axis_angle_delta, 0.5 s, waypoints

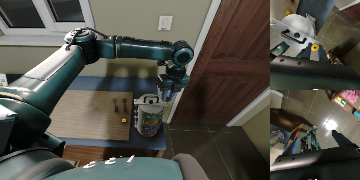R 281 -381 380, 0 1 -100, -48 -88 -1, 110. L 464 28 260, 0 0 -100, 59 -81 0, 23. Base. Head 23 43. Camera 106 32 614, 67 29 -68, 39 -92 0

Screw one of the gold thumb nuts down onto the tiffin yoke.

right position: 0.0 0.0 0.0
left position: -0.1 0.0 0.0; rotation: 0.00 -0.01 1.00 49.8; gripper: 0.0
head: -0.2 0.0
